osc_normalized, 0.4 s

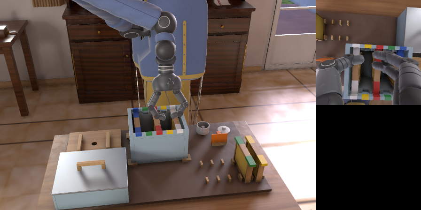R 790 -131 198, 33 0 -94, 1 -100 1, 20, tips 0 -22 159, 15 21 161, -15 21 161. Base. Camera 1802 -281 893, -84 9 -53, 11 99 -1

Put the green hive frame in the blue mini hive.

[0.234, 0.516, -0.018, -0.003, -0.016, 0.006, 0.74, 0.000, 0.000, 0.000, 0.000, 0.000, 0.000, 0.000, 0.000, 0.000, 0.000, 0.000, 0.000]
